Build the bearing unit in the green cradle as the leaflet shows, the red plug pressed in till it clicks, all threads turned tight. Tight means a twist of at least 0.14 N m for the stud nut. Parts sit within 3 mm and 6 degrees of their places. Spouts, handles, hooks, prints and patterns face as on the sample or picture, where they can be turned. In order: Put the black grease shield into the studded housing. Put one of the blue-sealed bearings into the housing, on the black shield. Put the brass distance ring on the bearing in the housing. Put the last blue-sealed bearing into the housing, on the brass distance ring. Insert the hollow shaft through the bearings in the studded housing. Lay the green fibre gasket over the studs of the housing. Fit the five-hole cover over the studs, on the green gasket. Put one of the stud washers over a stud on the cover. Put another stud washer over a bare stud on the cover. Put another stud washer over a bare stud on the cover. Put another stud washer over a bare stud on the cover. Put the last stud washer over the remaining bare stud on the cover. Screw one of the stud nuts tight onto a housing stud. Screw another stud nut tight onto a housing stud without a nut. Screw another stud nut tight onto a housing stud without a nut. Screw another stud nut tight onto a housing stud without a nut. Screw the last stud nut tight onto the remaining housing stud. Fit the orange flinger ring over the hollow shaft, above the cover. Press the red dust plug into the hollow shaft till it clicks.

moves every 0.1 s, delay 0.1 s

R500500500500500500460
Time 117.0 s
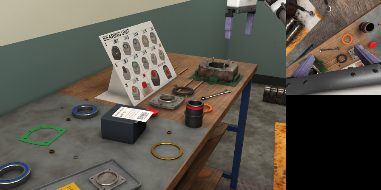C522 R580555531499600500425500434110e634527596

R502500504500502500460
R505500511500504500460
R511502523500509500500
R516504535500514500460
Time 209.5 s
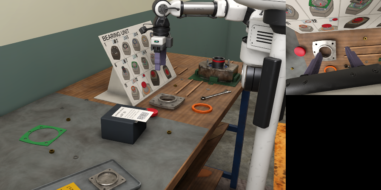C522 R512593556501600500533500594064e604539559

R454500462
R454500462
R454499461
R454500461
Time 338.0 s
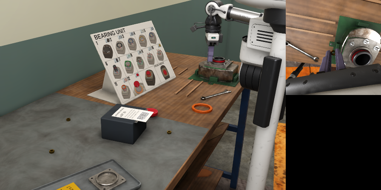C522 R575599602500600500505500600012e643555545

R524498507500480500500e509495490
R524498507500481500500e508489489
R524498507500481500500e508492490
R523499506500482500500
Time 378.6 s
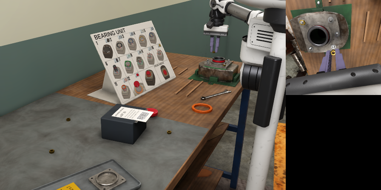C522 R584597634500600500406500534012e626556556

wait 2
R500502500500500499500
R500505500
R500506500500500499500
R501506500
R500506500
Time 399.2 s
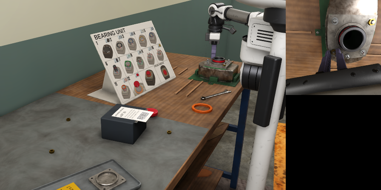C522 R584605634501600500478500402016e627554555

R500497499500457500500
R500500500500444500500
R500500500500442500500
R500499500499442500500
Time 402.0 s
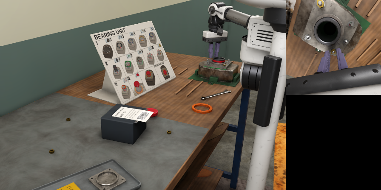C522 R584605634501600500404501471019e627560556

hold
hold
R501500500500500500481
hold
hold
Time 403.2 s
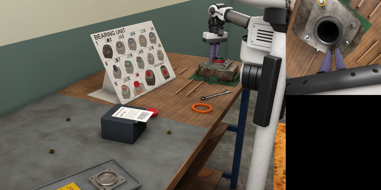C522 R584606634501600500405501470012e627560556

R500500500500556500500e499502501
R500500500500556500500
R500500500500556500500
R500500500501556500500
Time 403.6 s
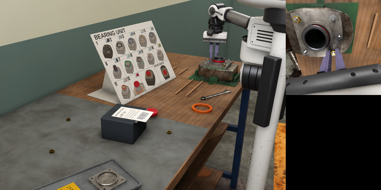C522 R584606634501600499407501536012e627561556

R500500500501556499500
R500500500500556500500
R500500500500556500500
R500500500500556500500
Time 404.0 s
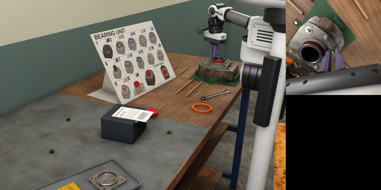C522 R584606634501600499467501594012e627560556

R500500500501557500500
R500500500501557500500
R500500500501556500500
R500500500500556500500e500501500
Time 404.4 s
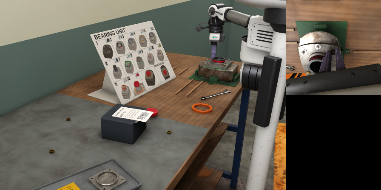C522 R584606634501600500534500594012e627559556

R500500500500556500500
R500500500500556500500
R500500500500556500500
R500500500501555500500
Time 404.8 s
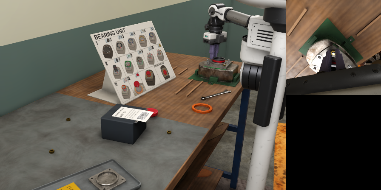C522 R584606634501600499594499535012e627558556

R500500500501546500500
R500500500500536500500
R500500500500531500500
R500500500500528500500
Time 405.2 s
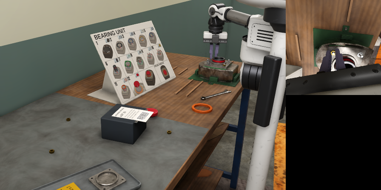C522 R584606634501600500598499481012e627558556

R500500500500518500500
R500500500500508500500
hold
hold
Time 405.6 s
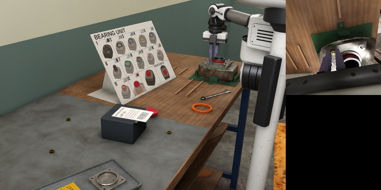C522 R584606634501600500590499457012e627557556

R500500500500501500510
R500500500500501500504
hold
hold
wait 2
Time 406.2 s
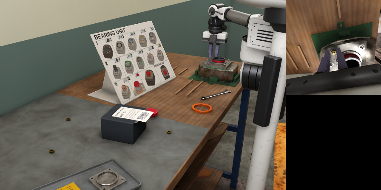C522 R584606634501600500590499456022e627557556

hold
hold
R500492500
R499484499500499500500
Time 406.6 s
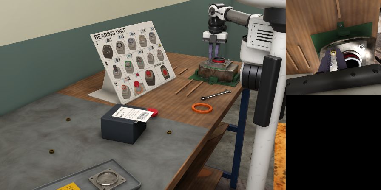C522 R584606634501600500590499456016e627557556

R494478495500496500500
R488480489500493500508
R478485481500488500500
R470491475499483500500
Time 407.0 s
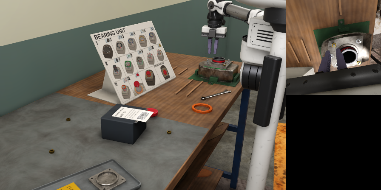C522 R581598631501600500592499462016e627554555

R465497470499480500500e501501500
R464500469499480500500e501504500
R463500468500480500500
R463500468500480500500
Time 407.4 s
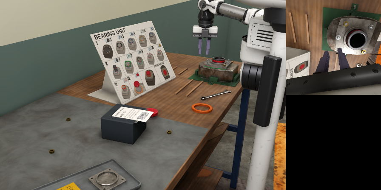C522 R568596620501600500599499488024e628553555

R463500468499480500500
R463501468499480500500
R463500469499480501500
R463500469500480501500
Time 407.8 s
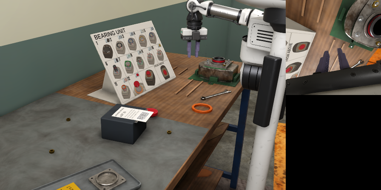C522 R551596605501600500598499519024e624553556

R463500468499480500500
R463500468499479500500
R463500468499480500500
R464501469500480501500
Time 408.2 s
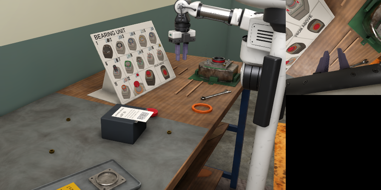C522 R538596594501600500590499543024e619552558

R463500469500480501500
R463500469500480500500
R463500468500480500500
R464500468499480500500
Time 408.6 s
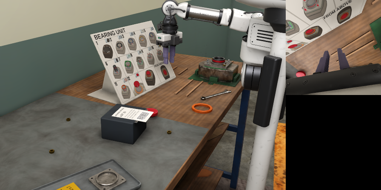C522 R523596582501600500575499566024e611552562

R464500468499480501500e468505508
R463500469500479500500
R463501469500479500500
R463500469500480500500
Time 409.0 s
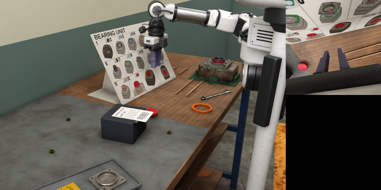C522 R508596569501600500553499585024e598553564

R463500468499480501500
R463500468500480501500
R463500469500480501500
R463500469500480500500
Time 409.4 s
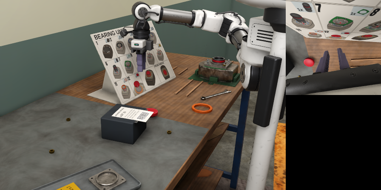C522 R493596556501600500527500596024e583553565

R464500469500480500500
R464501469500480500500
R464502469500480501500
R464504469499480501500
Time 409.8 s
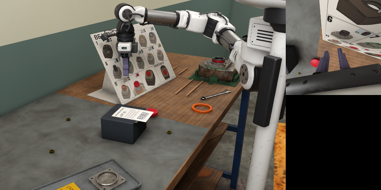C522 R478597543501600500499500600024e567552563

R464506470500480501500
R465508471500480500500
R465510470500480500500
R466511471500480501500
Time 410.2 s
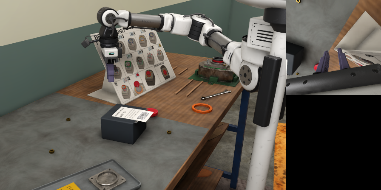C522 R464599531501600500471500596024e551554558

R466513471500480501500
R466514472500480501500
R466516472500480500500
R467518472500480501500
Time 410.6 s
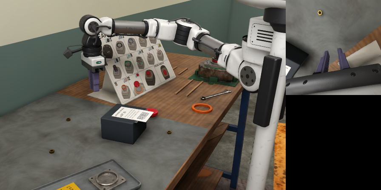C522 R451605520501600500446500584024e536557551

R468520472500479501500
R469522473500480501500
R469522474500480501500
R471522476500482501500
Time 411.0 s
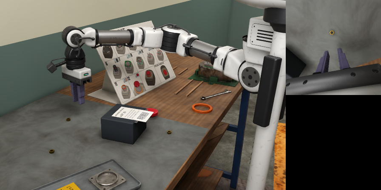C522 R436614507500600500422500563024e520562539

R477518481500486500500
R485512487500490500500
R493506494
hold
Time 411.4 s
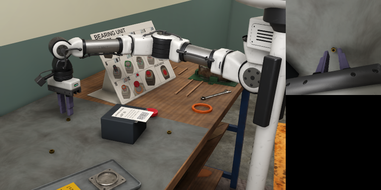C522 R430619501501600500413501550024e514565532

hold
hold
R502505502500502500500
R504510504500505500500
R504515504500505500500
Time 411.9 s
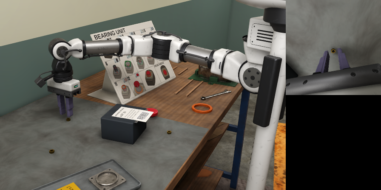C522 R430621502500600500414500551024e514565532

R502514502
R501510500
R500504500
hold
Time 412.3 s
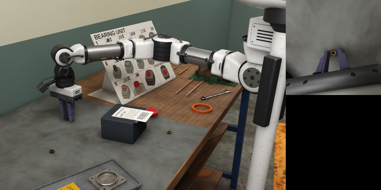C522 R431626502500600500416500554024e515568534

R500500500500500500485
R500500500
hold
hold
hold
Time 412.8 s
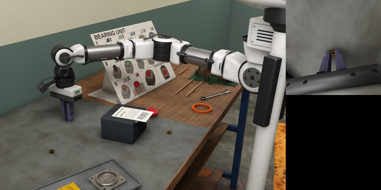C522 R431626502500600500416500554012e515568534

hold
R501492501
R503484502500500500507
R511478508
R520477515500498500500
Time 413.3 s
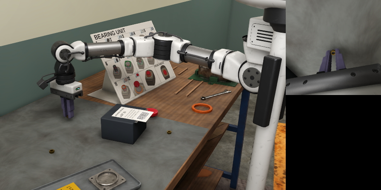C522 R432620503500600500416500554012e517565535

R530475524500497500500e527490527
R537475529500497500500e534490531
R542475532500497499500e539491532
R543474533500496499500
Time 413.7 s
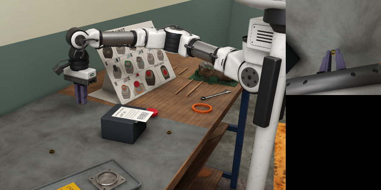C522 R444612513499600500414499551012e526562544

R544476533500496499500
R545479532500496499500
R547482531500496499500
R548485531500496499500
